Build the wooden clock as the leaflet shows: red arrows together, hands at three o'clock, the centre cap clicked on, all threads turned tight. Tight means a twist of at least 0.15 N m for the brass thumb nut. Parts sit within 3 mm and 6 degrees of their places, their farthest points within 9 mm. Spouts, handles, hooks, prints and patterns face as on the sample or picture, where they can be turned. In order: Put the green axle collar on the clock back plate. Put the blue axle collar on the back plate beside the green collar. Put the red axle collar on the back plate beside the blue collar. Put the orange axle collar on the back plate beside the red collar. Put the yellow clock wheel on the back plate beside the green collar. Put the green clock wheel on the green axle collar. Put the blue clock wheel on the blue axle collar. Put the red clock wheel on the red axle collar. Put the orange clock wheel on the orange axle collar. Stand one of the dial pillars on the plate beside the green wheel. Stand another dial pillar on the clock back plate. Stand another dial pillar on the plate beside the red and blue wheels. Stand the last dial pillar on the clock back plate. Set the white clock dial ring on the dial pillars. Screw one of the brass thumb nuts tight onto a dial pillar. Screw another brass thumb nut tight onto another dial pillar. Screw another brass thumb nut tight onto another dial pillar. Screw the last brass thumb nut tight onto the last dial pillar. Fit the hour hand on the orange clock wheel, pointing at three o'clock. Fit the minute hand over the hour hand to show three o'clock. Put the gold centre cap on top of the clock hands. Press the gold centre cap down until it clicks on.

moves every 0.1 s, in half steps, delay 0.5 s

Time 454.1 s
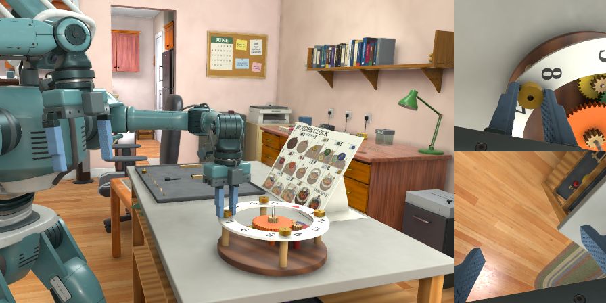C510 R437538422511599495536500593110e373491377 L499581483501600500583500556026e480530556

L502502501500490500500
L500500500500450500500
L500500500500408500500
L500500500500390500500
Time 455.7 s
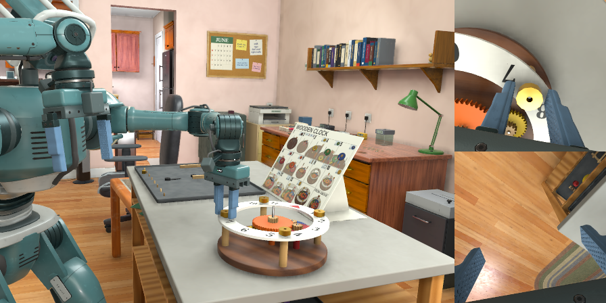C510 R437538422511599495536500593110e373491377 L499581483501600500421501561035e480531556

L500500500500384500500
L500500500501386498500
L500500500501384498500
L500500500500386500500e502494501
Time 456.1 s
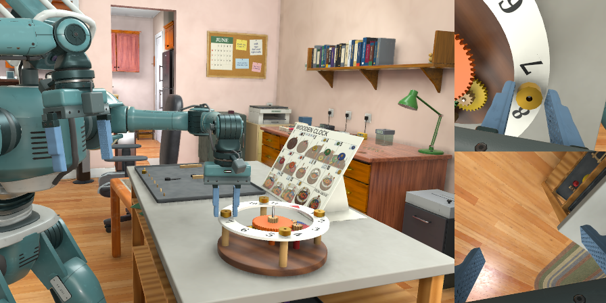C510 R437538422511599495536500593110e373491377 L499581483500600500402500480035e480531556

L500500500500386500500
L502500501500386500500
L500500500500386500500
L500500500500384500500
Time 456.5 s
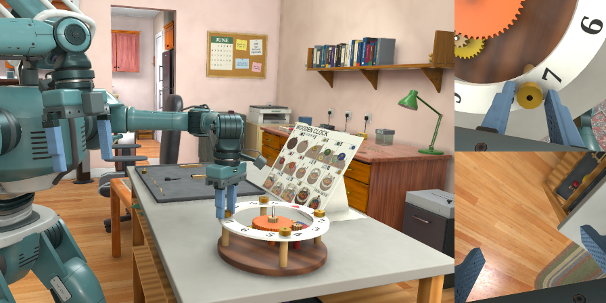C510 R437538422511599495536500593110e373491377 L499581484501600500453500412035e480531556

L500500500500394500465
L500500500500434500500
hold
L500500500500496500500
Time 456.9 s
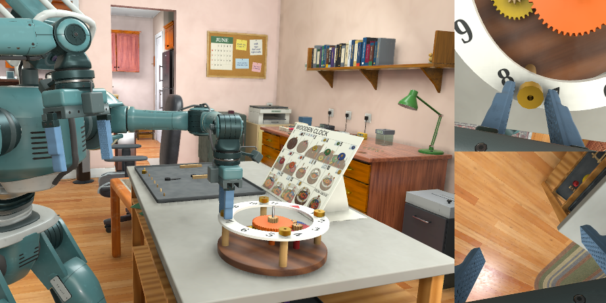C510 R437538422511599495536500593110e373491377 L499581484501600500537500407035e480531556

hold
hold
L500500500500550500500
L500500500500598500500
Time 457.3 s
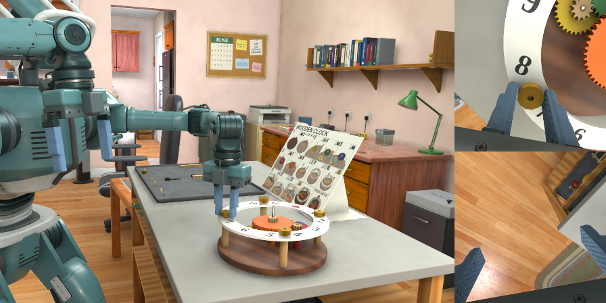C510 R437538422511599495536500593110e373491377 L499581483501600500589499455028e480531556

L500500500500614500500
L500500500500614500500
L500500500500614500500
L500500500500614500500
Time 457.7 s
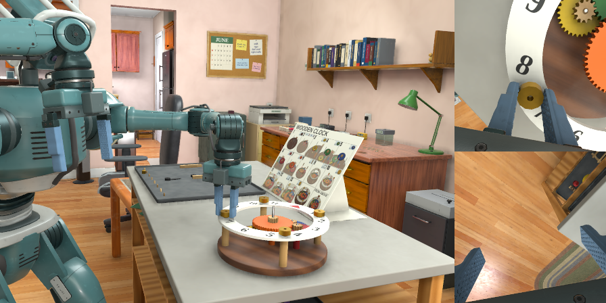C510 R437538422511599495536500593110e373491377 L499581483501600500590499457027e480531556

L500500500500616500500
L500500500500614500500
L498500499500616500500
L498500499500616500500
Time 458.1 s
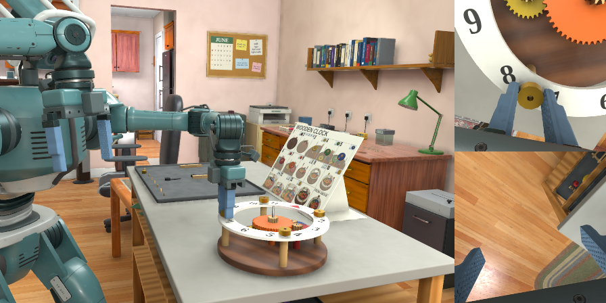C510 R437538422511599495536500593110e373491377 L499581484501600500532499405027e480531556

L498500499500616500500
L498500499500614500500
L498500499500614500500e501492498
L498500499500616500500
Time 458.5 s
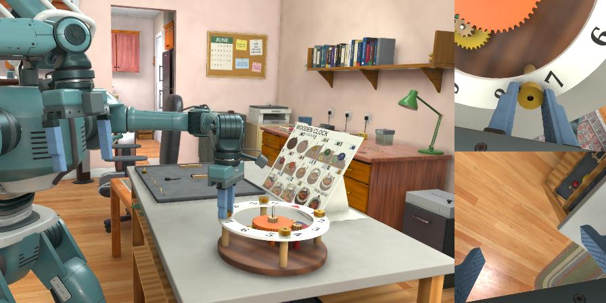C510 R437538422511599495536500593110e373491377 L499581484501600500448500414027e480531556

L498500499500614500500
L498500499500616500500
L498500499500616500500
L498500499500616500500
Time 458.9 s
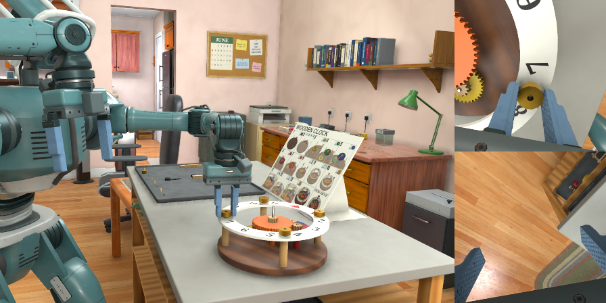C510 R437538422511599495536500593110e373491377 L499581484501600500401501485027e480531556

L498500499500614500500
L498500499500616500500
L498500499500616500500
L498500499500616500500
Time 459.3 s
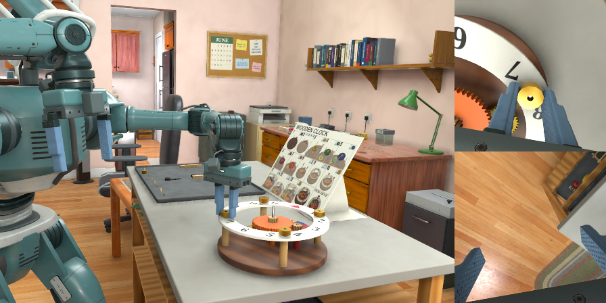C510 R437538422511599495536500593110e373491377 L500581484501600500424501566027e480531556

L498500499500614500500
L497500500500606500500
L497500500500568500500
hold
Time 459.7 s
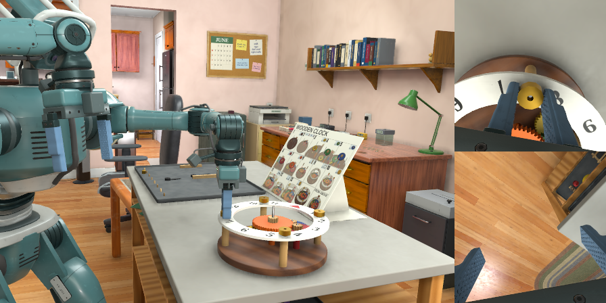C510 R437538422511599495536500593110e373491377 L500581484501600500502500600027e480531556

hold
hold
L497500500502500501510
L497500500502500501508
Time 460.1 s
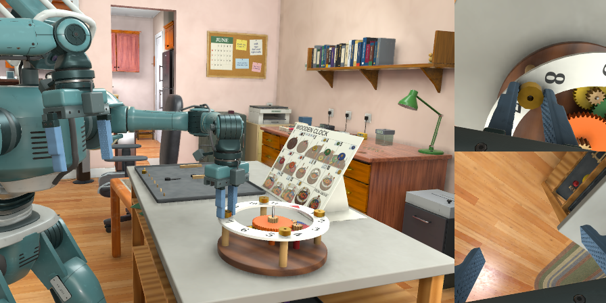C510 R437538422511599495536500593110e373491377 L500581483501600500570500571027e480531556

hold
hold
L502500501500472500500
L502500501500426500500
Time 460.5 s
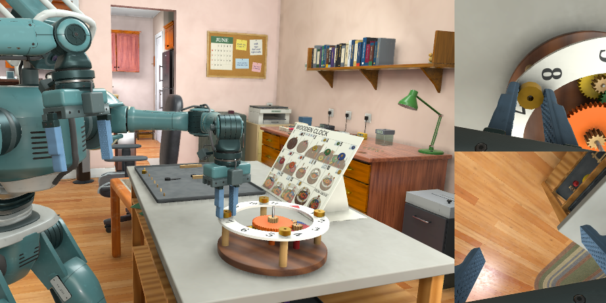C510 R437538422511599495536500593110e373491377 L499581483501600500583500556027e480531556

L500500500500396500500
L500500500500386500500
L500500500501386498500e502494501
L500500500501386498500
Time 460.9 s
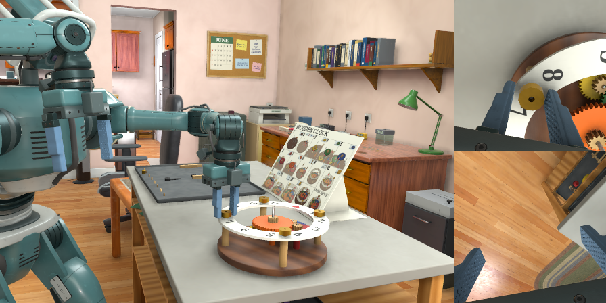C510 R437538422511599495536500593110e373491377 L499581483500600500582500558035e480531556

L501500498500386500500
L500500500498384499500
L500500500500384500500
L500500500500384500500
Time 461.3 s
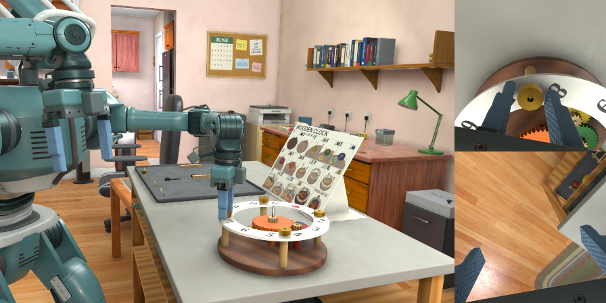C510 R437538422511599495536500593110e373491377 L499581484500600500529500596035e480531556

L500500500500386500500
L500500500500386500500
L500500500500386500500
L500500500501386498500e501494498
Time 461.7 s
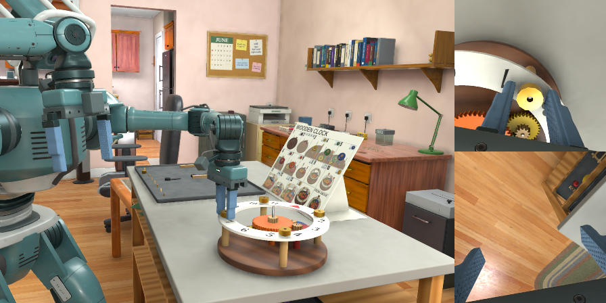C510 R437538422511599495536500593110e373491377 L499581484501600500436501577035e480531556

L500500500501384498500
L500500500500386500500
L500500500500386500500
L500500500500384500500
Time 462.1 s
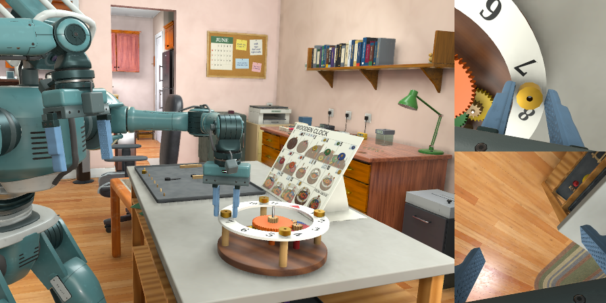C510 R437538422511599495536500593110e373491377 L499581484500600500400500501035e480531556

L500500500500386500500
L500500500500386500500
L500500500501386498500
L500500500501384498500
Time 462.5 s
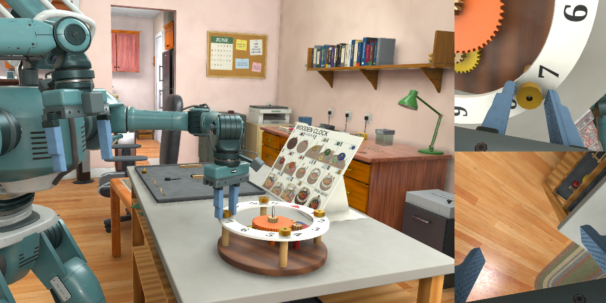C510 R437538422511599495536500593110e373491377 L499581484500600500435500424035e480531556

L498500499500386500500e501494498
L500500500500386500500
L502500501500412500465
L500500500500456500500
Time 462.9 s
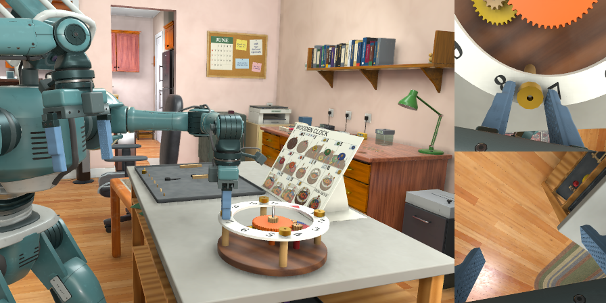C510 R437538422511599495536500593110e373491377 L499581484500600500517500401035e480531556

hold
hold
hold
hold
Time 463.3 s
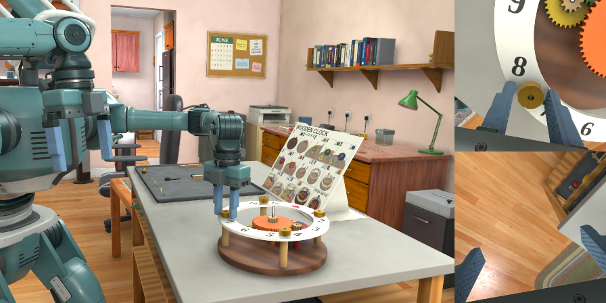C510 R437538422511599495536500593110e373491377 L499581483501600500585500447035e480531556

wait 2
L500500500500546500500
L500500500500592500500
L500500500500608500500
L500500500500608500500
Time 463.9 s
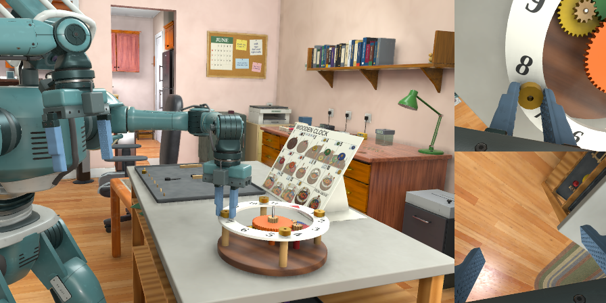C510 R437538422511599495536500593110e373491377 L499581483501600500590499457025e480531556

L500500500500608500500
L500500500500610500500
L498500499500610500500
L498500499500608500500
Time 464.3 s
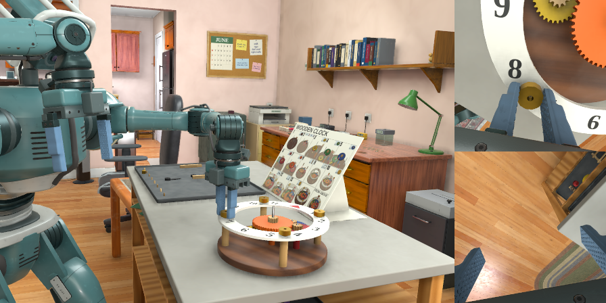C510 R437538422511599495536500593110e373491377 L499581483501600500562499422025e480531556

L498500499500610500500
L498500499500610500500
L498500499500608500500
L498500499502608501500
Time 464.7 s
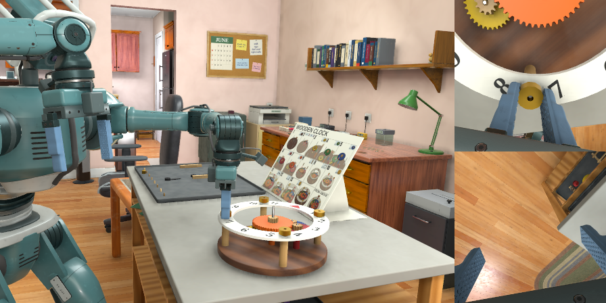C510 R437538422511599495536500593110e373491377 L499581484501600500485500401025e480531556

L498500499502610501500
L498500499500610500500
L498500499500612500500
L498500499500610500500
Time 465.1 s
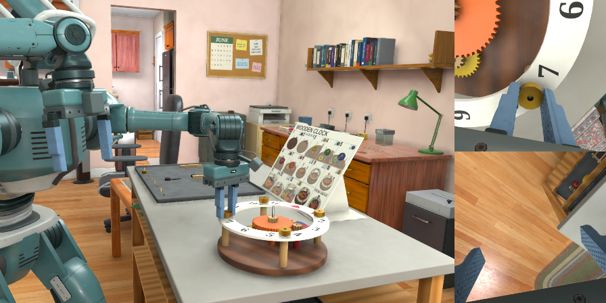C510 R437538422511599495536500593110e373491377 L499581484501600500417501444025e480531556

L498500499500608500500
L498500499502608501500
L498500499502610501500e501492498
L498500499502610501500
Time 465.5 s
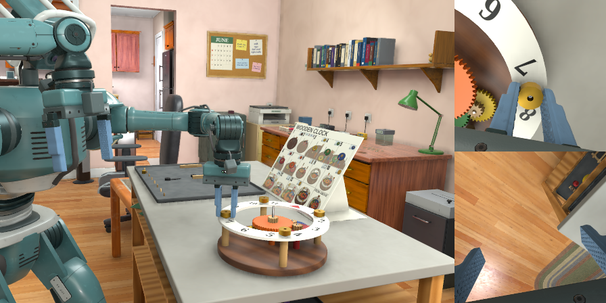C510 R437538422511599495536500593110e373491377 L499581484501600500403501524025e480531556

L498500499502608501500
L497500500502602501500
L497500500502574501500
L497500500502540501500
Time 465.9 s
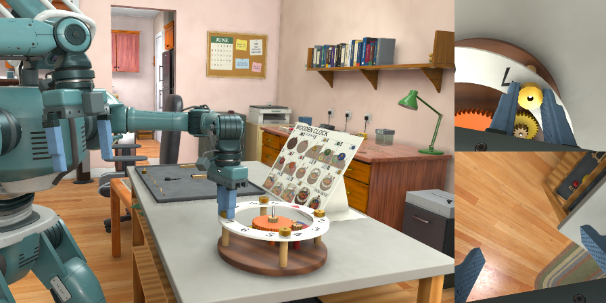C510 R437538422511599495536500593110e373491377 L500581484501600500452501587025e480531556

L497500500502518501500
hold
hold
L497500500502510501500
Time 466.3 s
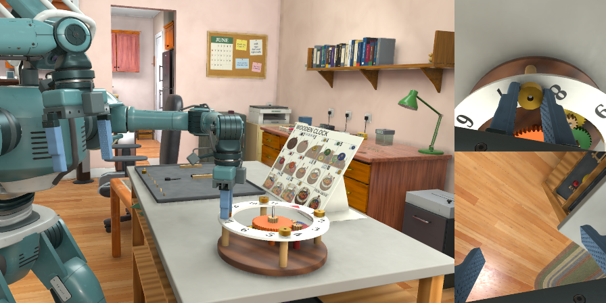C510 R437538422511599495536500593110e373491377 L500581484501600499526500597025e480531556

L497500500502516501500
L497500500500512500500
hold
hold
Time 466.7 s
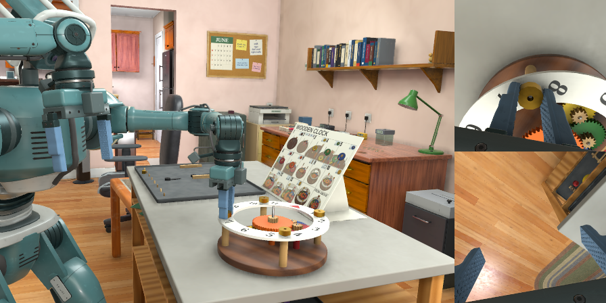C510 R437538422511599495536500593110e373491377 L500581484501600499537500593025e480531556

L497500500502502501510
hold
L500500500500500500500
hold
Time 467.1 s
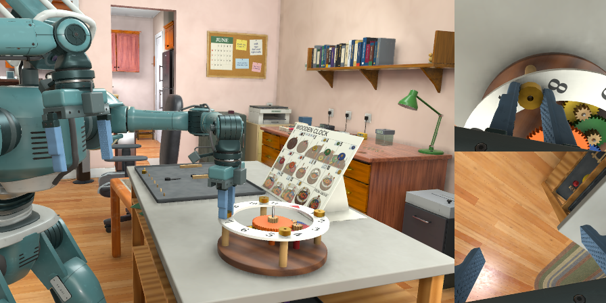C510 R437538422511599495536500593110e373491377 L500581483501600499544500590025e480531556

L500496500
L497470503500496500500
L491448511500490500500
L471458539500470500500
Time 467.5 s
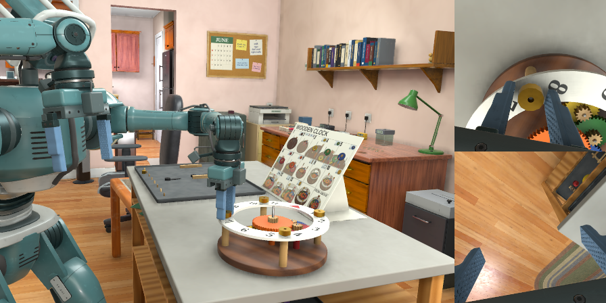C510 R437538422511599495536500593110e373491377 L499581483500600500545500589035e480531556

L449482567500448500500
L439498579500438500500
L439504582500436500500
L444510583500434500500
L448512587500434503500e461498590
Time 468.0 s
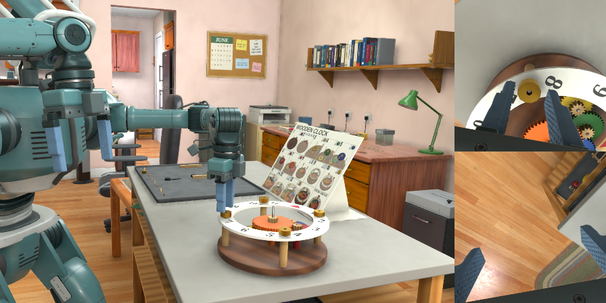C510 R437538422511599495536500593110e373491377 L498575484501600500542500591035e479528557

L456512590500434503500
L459512593502434501500
L462510595500434500500
L466510596500432500500
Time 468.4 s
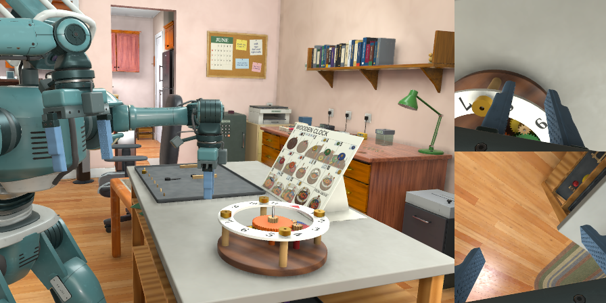C510 R437538422511599495535500593110e373491377 L486573501501600500500500600035e476528575

L468512597502434501500
L468512597502434501500
L469512596500434500500
L469512599500434500500
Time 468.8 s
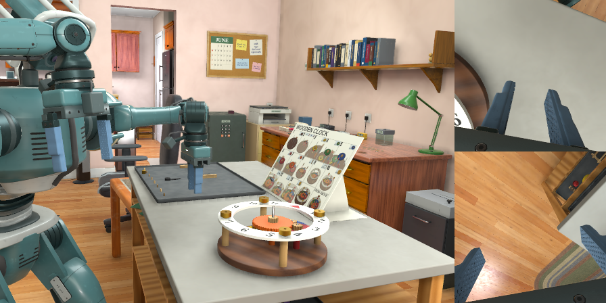C510 R437538422511599495535500593110e373492377 L476576520501600500451501587035e465528595

L471510600502434501500
L472510598502434501500
L472510598500434500500
L469512599500436500500e378502517
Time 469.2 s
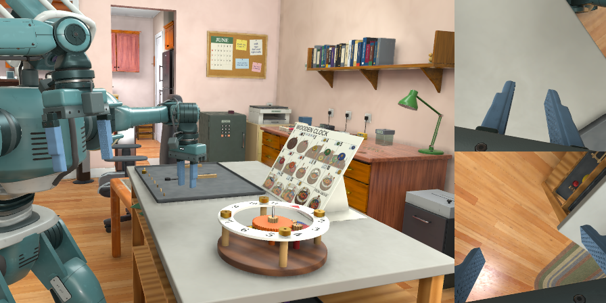C510 R437538422511599495535500593110e373492377 L469579542501600500415501552035e446530614

L471512600502434501500e385502505
L472510598502434501500e394500497
L473510601502434501500e405500490
L472510598500436500500e414500485
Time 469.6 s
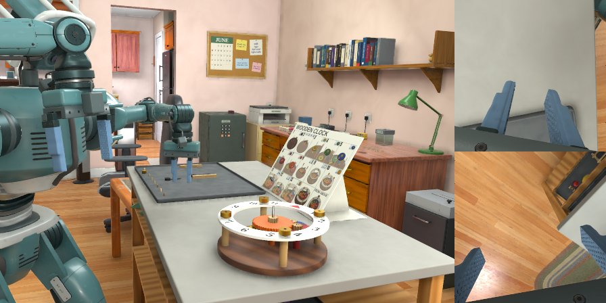C510 R437538422511599495536500593110e373492377 L462581563501600500400501503035e420530626

L474512600501434498500e427500482
L472512598503434500500e440500482
L472510598502434501500e451500484
L474510600500434500500e463500486
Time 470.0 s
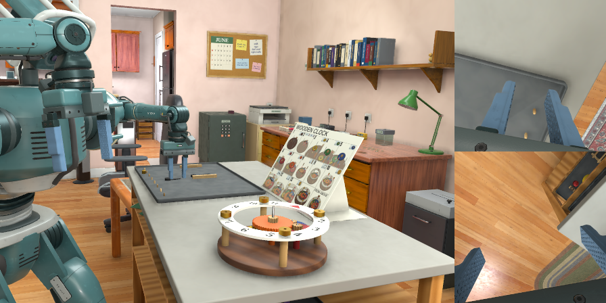C510 R437538422511599495536500593110e373491377 L456584585500600499411500454035e394530627

L475510598500434500500e470500489
L475510598502434501500e478500492
L473510597503436500500e488502496
L473512597501436498500e495504496
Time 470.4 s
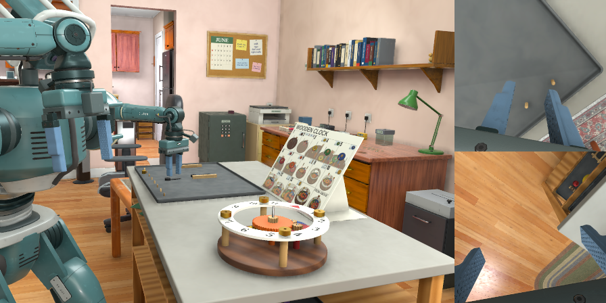C510 R437538422511599495536500593110e373492377 L451586606501600500445500417035e377530623

L477510592500438500500e500504500
L478508588502440501500e507502503
L484508567502454501500e513504506
L489506545501470498500
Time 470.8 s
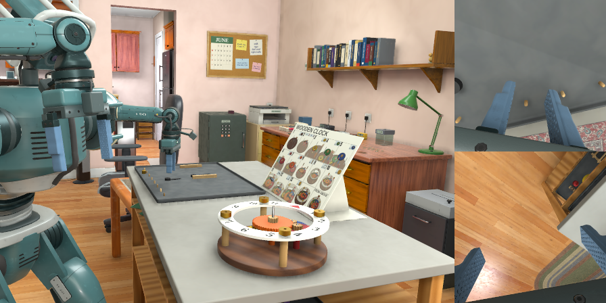C510 R437538422511599495535500593110e373491377 L445589628500600499493499400035e370530621

L495502522501486498500
hold
L502500501502500501500
hold
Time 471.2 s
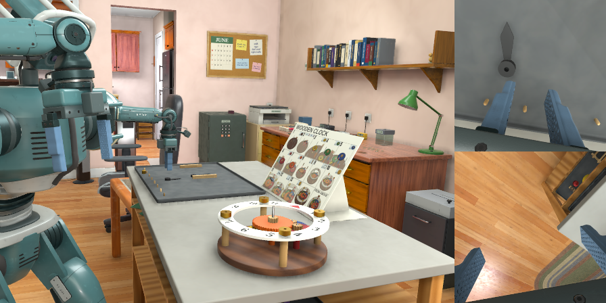C510 R437538422511599495536500593110e373492377 L440591649500600499540499408035e370531621

L501504498
L501520498
L500538500
L500544500
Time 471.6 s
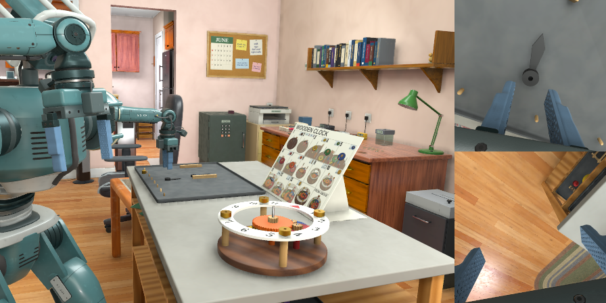C510 R437538422511599495536500593110e373491377 L439592655501600499553499415035e372532621

L501542498
L500532500e504518501
L500522500
L500512500
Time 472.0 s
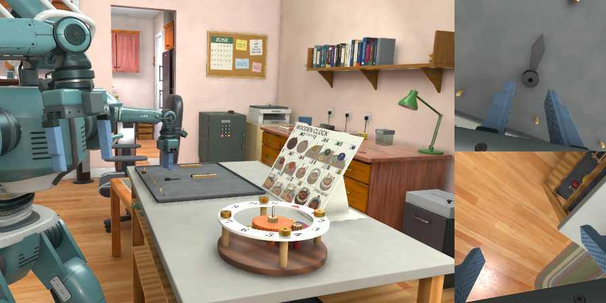C510 R437538422511599495536500593110e373491377 L439594655500600500553500415035e372532621

hold
hold
L500500500500500500465
hold
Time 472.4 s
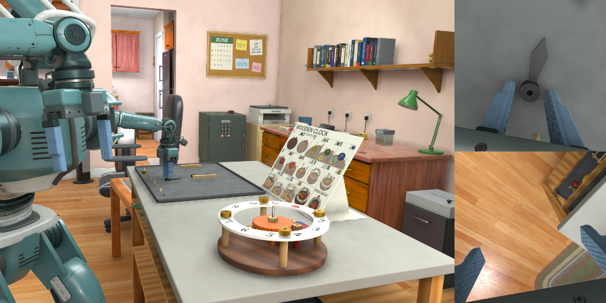C510 R437538422511599495535500593110e373491377 L439602655501600500553499415035e373535622

hold
hold
hold
hold
hold
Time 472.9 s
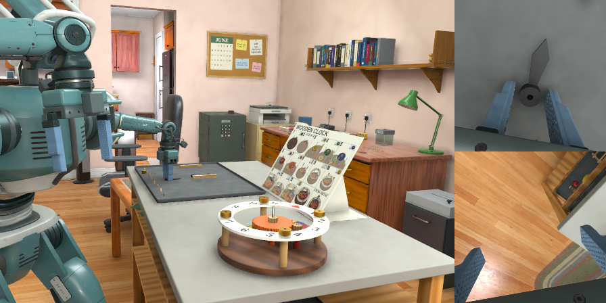C510 R437538422511599495536500593110e373491377 L439604655501600500553499415035e373536622

hold
L509488476500506500500
L522476451500510500500
L531476427500514500500
L539480410500518500500e502496501
L541482405500518500500e512502504
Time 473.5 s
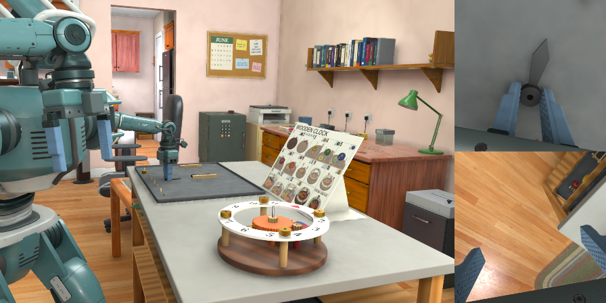C510 R437538422511599495536500593110e373491377 L439604655501600500553499415023e373536622

L542482406498518499500
L542482406497518500500
L541482405499518502500
L542482403500518500500e547500515
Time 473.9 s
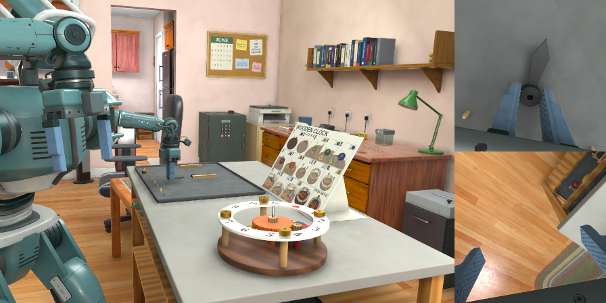C510 R437538422511599495536500593110e373491377 L444600643501600500545500411023e372534621

L541482405498518499500e554508513
L541482405498518499500e561506513
L541482405500520500500
L542484403500520500500
